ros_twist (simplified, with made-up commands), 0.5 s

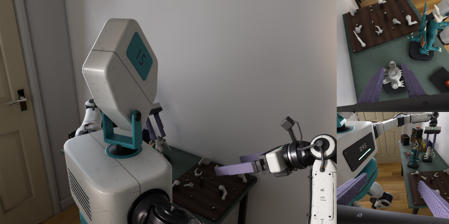R 335 -161 1072, -28 83 -48, 96 22 -18, 128. L 478 471 870, 4 -57 -82, -100 -7 0, 44. Camera -231 -671 1533, 52 77 -37, 83 -56 -1

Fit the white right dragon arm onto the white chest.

right_twist: {linear: {x: 0.000, y: 0.000, z: 0.000}, angular: {x: 0.00, y: 0.00, z: 0.00}}
right_gripper: {position: 0.128}
left_twist: {linear: {x: -0.017, y: -0.060, z: 0.100}, angular: {x: 0.19, y: 0.02, z: 0.05}}
left_gripper: {position: 0.044}
